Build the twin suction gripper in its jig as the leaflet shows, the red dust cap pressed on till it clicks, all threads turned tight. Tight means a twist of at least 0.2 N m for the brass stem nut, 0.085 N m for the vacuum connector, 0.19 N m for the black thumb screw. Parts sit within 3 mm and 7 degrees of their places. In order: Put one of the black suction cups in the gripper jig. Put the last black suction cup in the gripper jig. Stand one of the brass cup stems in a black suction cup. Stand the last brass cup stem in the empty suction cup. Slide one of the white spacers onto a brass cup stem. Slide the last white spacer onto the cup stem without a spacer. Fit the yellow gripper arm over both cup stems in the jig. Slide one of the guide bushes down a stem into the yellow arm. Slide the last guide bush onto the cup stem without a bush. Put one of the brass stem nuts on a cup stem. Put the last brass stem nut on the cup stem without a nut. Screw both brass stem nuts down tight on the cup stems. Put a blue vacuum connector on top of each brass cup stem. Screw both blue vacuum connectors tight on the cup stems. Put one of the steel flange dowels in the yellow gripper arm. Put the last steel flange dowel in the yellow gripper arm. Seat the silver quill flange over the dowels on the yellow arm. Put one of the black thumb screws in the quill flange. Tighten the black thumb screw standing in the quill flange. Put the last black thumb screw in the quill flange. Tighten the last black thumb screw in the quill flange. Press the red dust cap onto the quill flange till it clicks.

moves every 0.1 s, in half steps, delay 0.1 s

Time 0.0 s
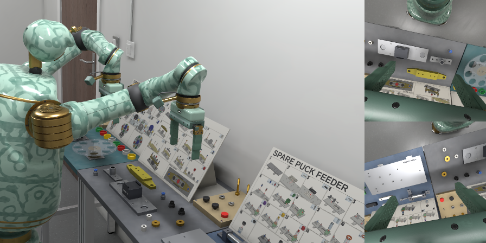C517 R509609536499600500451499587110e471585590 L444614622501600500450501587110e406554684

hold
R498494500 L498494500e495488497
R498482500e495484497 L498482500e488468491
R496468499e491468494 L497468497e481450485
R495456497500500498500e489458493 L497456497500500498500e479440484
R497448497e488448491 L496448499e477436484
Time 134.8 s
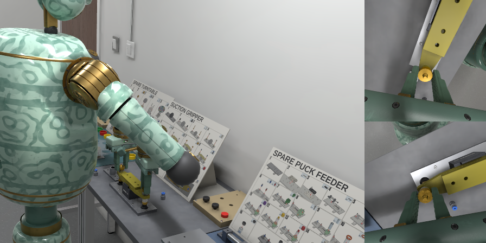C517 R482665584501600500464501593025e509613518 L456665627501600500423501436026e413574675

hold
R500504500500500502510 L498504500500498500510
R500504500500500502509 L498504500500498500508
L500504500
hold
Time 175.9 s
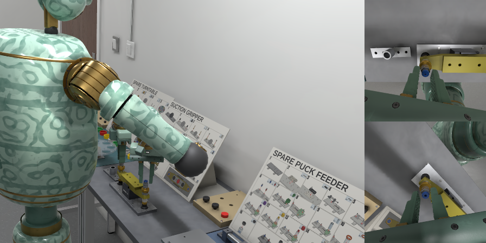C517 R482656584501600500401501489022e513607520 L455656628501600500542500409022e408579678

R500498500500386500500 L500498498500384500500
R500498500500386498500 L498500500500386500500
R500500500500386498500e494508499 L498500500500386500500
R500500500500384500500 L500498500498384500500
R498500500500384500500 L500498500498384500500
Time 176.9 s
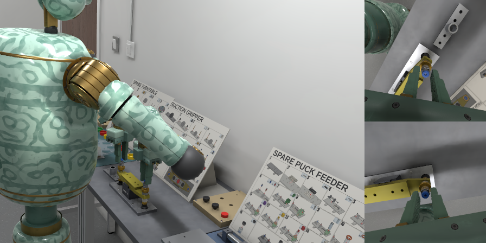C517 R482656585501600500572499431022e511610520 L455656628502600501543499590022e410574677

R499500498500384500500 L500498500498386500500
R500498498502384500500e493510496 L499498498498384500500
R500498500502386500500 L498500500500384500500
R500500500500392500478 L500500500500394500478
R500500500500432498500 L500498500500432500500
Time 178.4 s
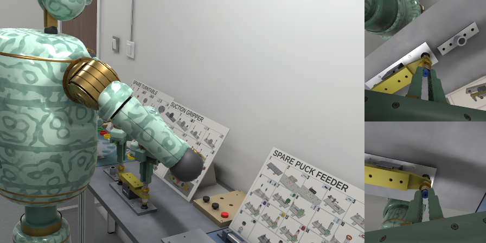C517 R482656584501600500569500427012e511610520 L455656628502600500547499588012e410574677

R500504500500614502500 L500504500502614500500
R500504498500616502500 L500504500502614500500
R500504498500616500500e502498500 L500504500500616500500
R500504498498614500500 L500504500500616500500
R500504498498616501500 L500504500502616500500
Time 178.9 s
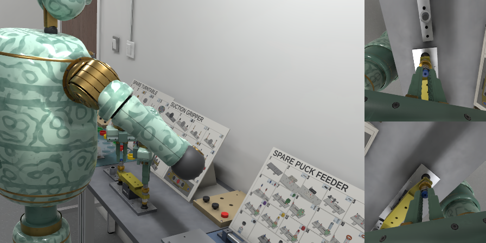C517 R482656585501600501469501405012e512609520 L455656627502600500600498500012e409576677

R500504498500616502500e500500500 L500504500502614500500
R500504498500616500500 L500504500500616500500
R500504498498614500500 L500504500500616500500
R500504498498614501500 L500504500500614500500
R500504498500614502500e500500500 L500504500500614500500
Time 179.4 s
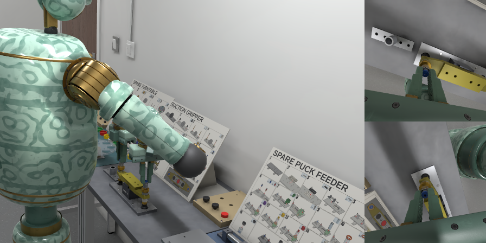C517 R482657585501600500404501471012e513608520 L455657628501600500557499418012e408577677

R500504498500616500500 L500504500500616500500
R500504498500616500500 L500504500502616500500
R500504498500616500500e500498500 L500504500502614500500
R500504498500616500500 L500504498500616500500
R500504498500608502500 L500504498500610500500
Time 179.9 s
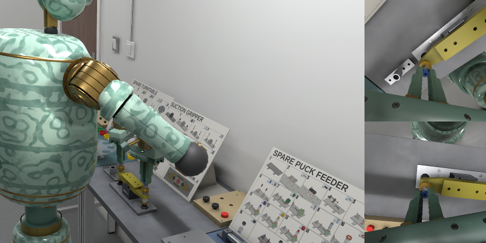C517 R482657585501600500430501571012e514607520 L455657628501600501455501410012e408579677

R500504498500568502500 L499502498500570500500
R500504498500524500500 L498502500
L498502500500504502500
hold
L499502498500500500500
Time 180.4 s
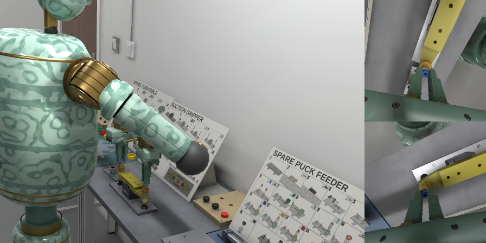C517 R482657584501600500464500593012e514606520 L455657628501600500423501436013e407580677

hold
hold
R500504498498500500510 L500502500500500500510
hold
R500504500500500500500
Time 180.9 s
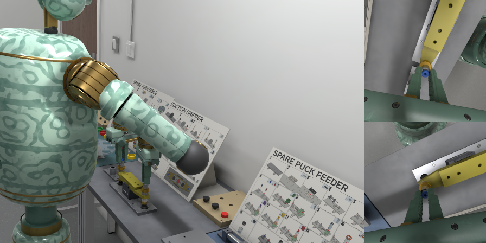C517 R482657584501600500464501593012e514606521 L455657628502600500423501437023e407580677

hold
hold
R498500500
R498498500500492500500 L499498498500492500500
R499498498500450500500e495506497 L499498498500450500500
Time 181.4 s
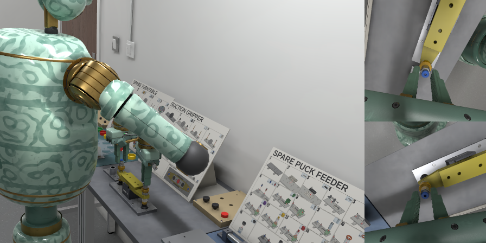C517 R482657584501600500463500593022e514606521 L455657628502600500423501436023e407580677

R500498498500406500500 L500498500500406500500
R500498500500386500500 L500498500500386500500
R500498500500384500500e496504499 L498498500498384500500
R498498500500384500500 L498498500498384500500
R498498500500382498500 L500498500500382500500
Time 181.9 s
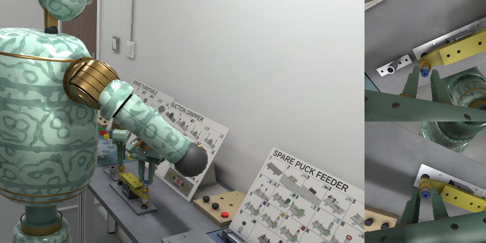C517 R482657584500600500402500519022e513607520 L455657628501600500513499401023e407578678

R500500500500382498500e496508499 L500498500500382500500
R500500500500382500500 L500500500500382500500
R500500500500382500500 L498500500500382500500
R500498500500390500478e494506499 L500498500500390500478
R498500500500432500500 L500498500500430500500
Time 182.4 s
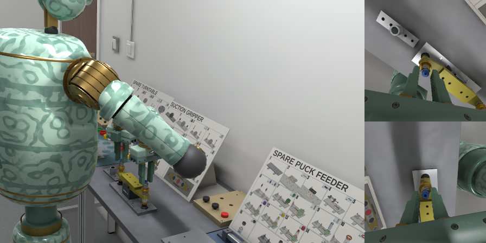C517 R482657584501600500430501429022e512608520 L455657628502600500590499456023e409577678

R498500500500476500500 Le498506500
hold
R500500500500504500500 L500500500500504500500
R500502500500530500500 L500502500500530500500
R500502500500560500500 L498502500500558500500
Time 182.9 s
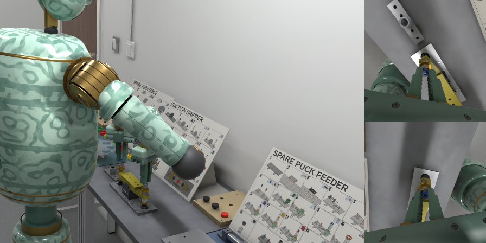C517 R482657584501600500439500421013e512609520 L456656628502600500594499466012e408577677

R500504500500572500500 L498504500500572500500
R500504500500574500500 L498504500500574500500
R500504500500574500500e498502500 L498504500500574500500
R500504500500576500500 L500504500500576500500
R502502500500576500500 L500504500502576500500
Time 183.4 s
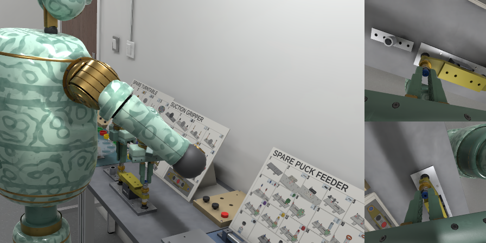C517 R482657584501600500405501470012e512608520 L455657628502600500558499419013e408578678

R502502500500576500500 L500502500500574500500
R502502500500576500500 L500502498500574500500
R502502500500576500500e498502500 L500502498500574500500
R502502499500574500500 L500502498500574500500
R500502498500574500500 L500502498500574500500
